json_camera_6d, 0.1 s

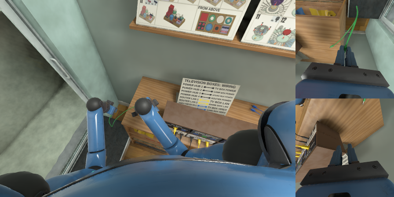R 40 50 733, 27 7 96, -60 -77 23, 21. L -226 77 808, 17 20 97, -90 -38 23, 10. Base. Camera 873, 0 -53 -85
{"right": {"position": [0.040, 0.050, 0.733], "rotation": [-0.755, 0.635, 0.164, -0.597, -0.769, 0.228], "gripper": 0.021}, "left": {"position": [-0.226, 0.077, 0.808], "rotation": [-0.412, 0.903, -0.117, -0.896, -0.378, 0.233], "gripper": 0.010}, "base": [0.000, 0.000, 0.000]}

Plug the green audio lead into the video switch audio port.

{"right": {"position": [0.039, 0.051, 0.733], "rotation": [-0.755, 0.635, 0.165, -0.597, -0.769, 0.228], "gripper": 0.021}, "left": {"position": [-0.227, 0.077, 0.808], "rotation": [-0.412, 0.904, -0.116, -0.896, -0.378, 0.234], "gripper": 0.000}, "base": [0.000, 0.000, 0.000]}
